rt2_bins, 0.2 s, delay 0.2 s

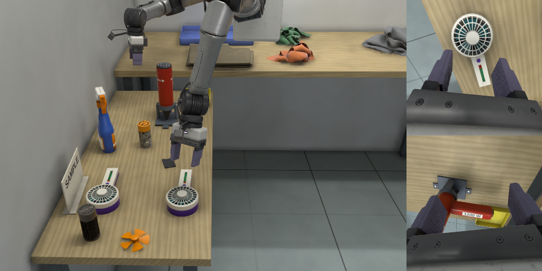R 504 51 242, 6 11 -99, 39 -92 -8, 94. L 200 663 161, 13 31 -94, 93 -37 1, 60. Base. Camera 33 1632 830, 10 -85 -51, -99 -11 -1

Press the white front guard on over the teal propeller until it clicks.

0 128 128 128 128 128 128 0 127 127 129 128 128 128 92 128 128 128
